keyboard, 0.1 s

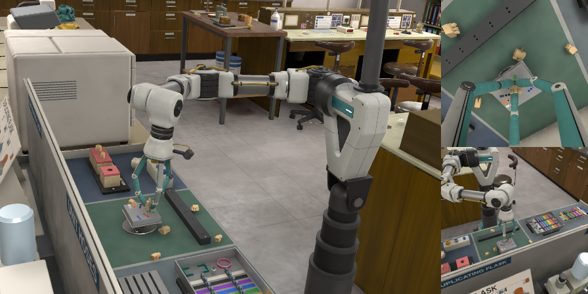R -138 709 1242, -10 99 -4, -65 -10 -76, 10, tips 0 -8 198, 8 6 198, -14 8 199. Base. Camera 784, 3 39 92, 100 -8 0

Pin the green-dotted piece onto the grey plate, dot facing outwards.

> f3 x10
